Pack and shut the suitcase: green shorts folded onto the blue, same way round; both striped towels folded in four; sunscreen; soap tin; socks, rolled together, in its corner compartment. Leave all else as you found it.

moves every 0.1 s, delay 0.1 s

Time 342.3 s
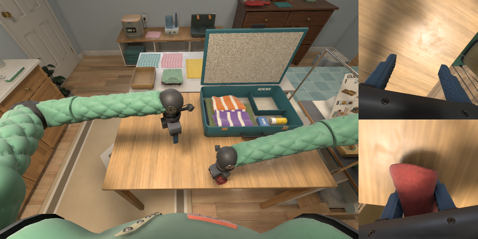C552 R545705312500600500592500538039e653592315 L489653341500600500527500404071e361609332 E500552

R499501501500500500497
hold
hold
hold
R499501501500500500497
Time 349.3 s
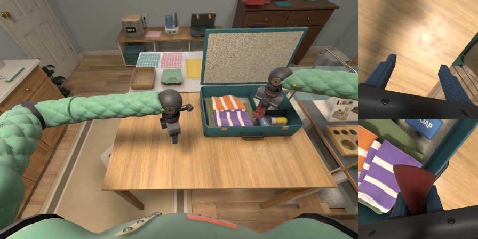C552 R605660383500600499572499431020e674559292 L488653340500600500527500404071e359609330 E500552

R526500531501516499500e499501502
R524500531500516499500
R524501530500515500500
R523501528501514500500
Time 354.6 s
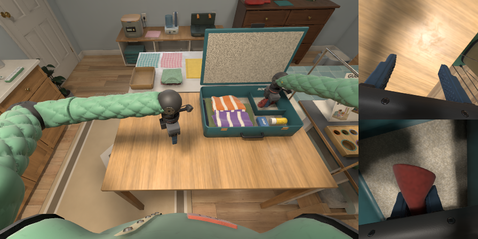C552 R643702431501600500501500400020e647583322 L487654339500600500527500404071e358608329 E500552

hold
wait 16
R499499499500500501497
hold
hold
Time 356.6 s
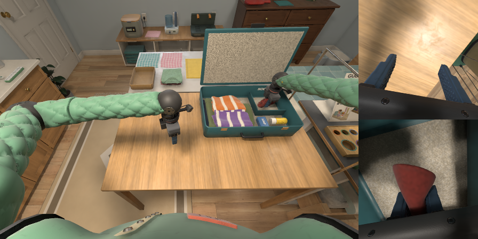C552 R644702431500600500501500400020e647583322 L487654339500600500527500404071e358608329 E500552

R498500499500501499497
hold
R498499499500500500497
R499499499500500500505
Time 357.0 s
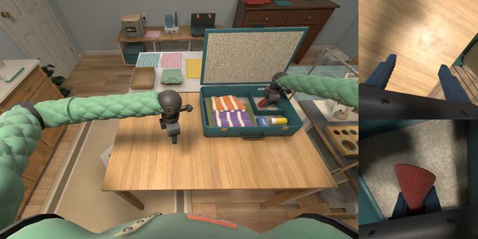C552 R643702431501600500501500400017e647583322 L487654339500600500527500404071e358608329 E500552

R499499499500500500500
hold
hold
R499499499500500500497
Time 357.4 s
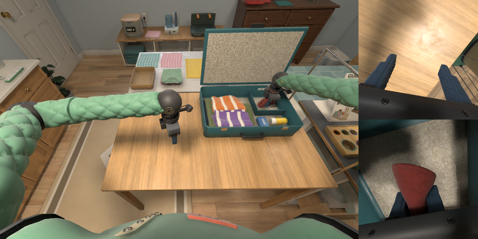C552 R643702431500600500501500400022e647583322 L487654339500600500527500404071e358608329 E500552

hold
R498499499500500500509
hold
R499500498500500500512
hold
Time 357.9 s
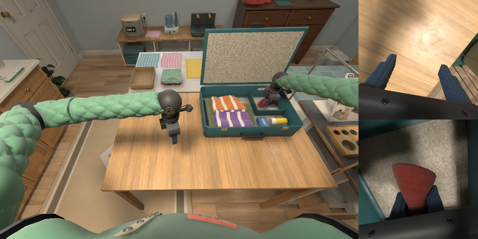C552 R643702431500600500501500400022e647583322 L487654339500600500527500404071e358608329 E500552

R499499499500500500511
hold
R498499500500500499511
hold
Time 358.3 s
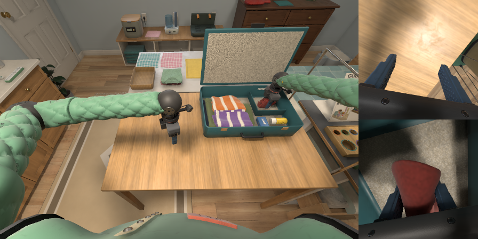C552 R644702431500600500501500400043e647583322 L487654339500600500527500404071e358608329 E500552

R498499499500500500510
R499499499
R499499499500500500511
hold
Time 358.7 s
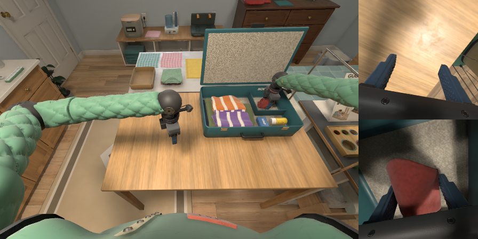C552 R644702431500600500501500400064e647583322 L487654339500600500527500404071e358608328 E500552

R499499499500500500511
hold
hold
R498500499
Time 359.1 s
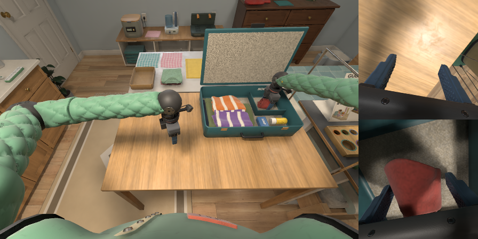C552 R644702431500600500501500400086e646583322 L487654339500600500527500404071e358608329 E500552

hold
R498499499
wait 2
R499494499
R499487499
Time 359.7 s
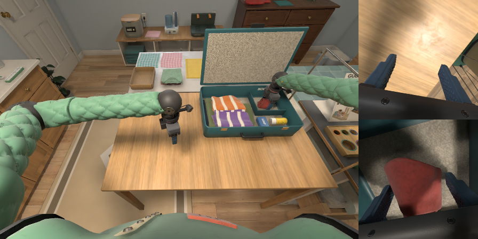C552 R643702432500600500501500400086e646583322 L487654339500600500527500404071e358608328 E500552

R499480499
R498477499
R498475498
R498473498500500500497
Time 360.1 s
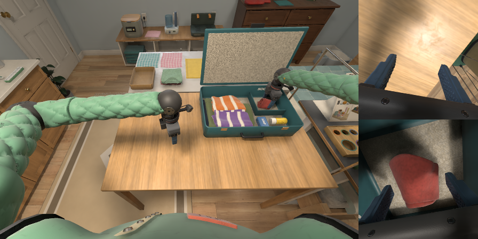C552 R643695432500600500501500400086e649579320 L487654339500600500527500404071e358608328 E500552

R498473499
R498473498
R498472498500500500497
R496473497
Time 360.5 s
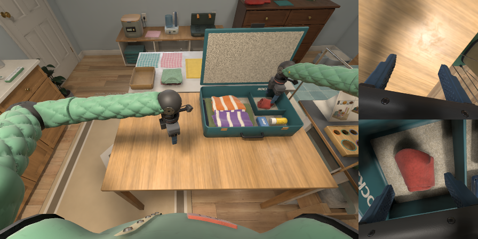C552 R643683431500600500501500400083e653573318 L487654339500600500527500404071e358608328 E500552

R496475496500500500497e505491497
R496476495e505491497
R495477495500500500497e506496494
R496480495e505498495
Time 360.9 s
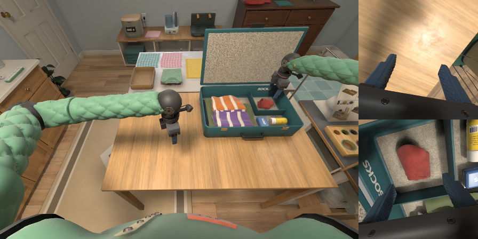C552 R642672430500600500501500400077e656566315 L487654339500600500527500404071e358608329 E500552

R497487497499500500497e502502496
R498494498e499504501
hold
hold
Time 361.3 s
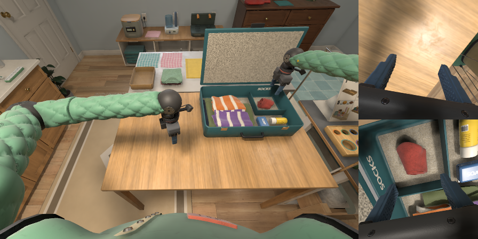C552 R641666429500600500501500400071e658564314 L487653340500600500527500404071e358608329 E500552

R498500499
hold
R498497499500500500497
R495487499
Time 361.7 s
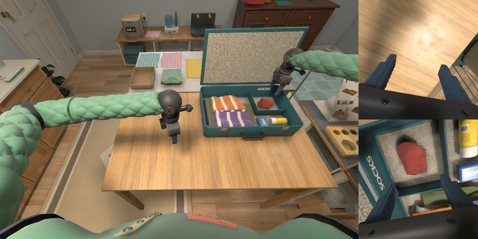C552 R641666429500600499501499400071e658564314 L487654339500600500527500404071e358608329 E500552

R491477499500500501496
R489472499
R488470499499500501500
R488469500
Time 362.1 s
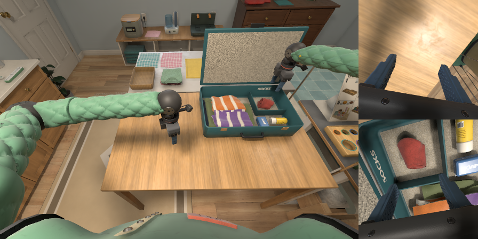C552 R638658429499600500501500400067e659561312 L487654339500600500527500404071e357608328 E500552

R487467502499500501496
R487467502
R487467503499500501500
R486465504498500502500
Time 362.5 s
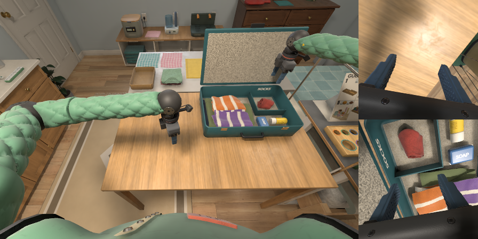C552 R634644430498600498501498400063e659556313 L487653339500600500527500404071e358608329 E500552

R485465504498500502495e498489503
R485463505
R484462505499500501500
R484463505
